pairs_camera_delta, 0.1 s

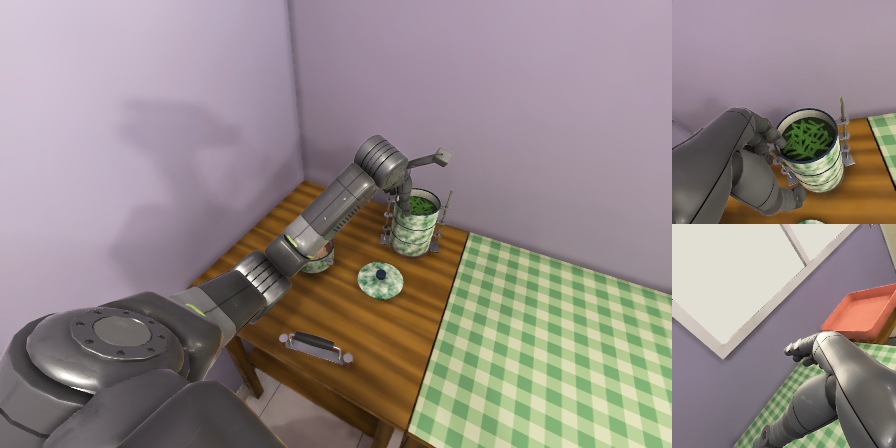R 537 219 74, 2 -46 89, 100 -4 -4, 96, tips 15 -12 123, 21 106 124, 4 106 125, -13 107 122, -28 104 102. L 167 -53 717, 32 67 67, -14 73 -67, 34, tips 15 -14 125, 15 -81 126, 6 -44 73, -10 -40 66, -22 -39 59. Base. Head 38 42. Camera 1439, -1 -74 -67

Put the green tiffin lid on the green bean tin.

R: position x=-1 y=+0 z=-1 | L: position x=-26 y=+37 z=-13 rotation rx=-2.0 ry=+5.3 rz=-8.0 grip=-2 thumb thumb_x=+0 thumb_y=-2 thumb_z=-1 index index_x=+0 index_y=+3 index_z=-1 middle middle_x=+0 middle_y=+1 middle_z=+1 ring ring_x=+1 ring_y=+0 ring_z=+1 little little_x=+0 little_y=+1 little_z=+0 | base forward=+0 left=+0 turn_left=+0.0
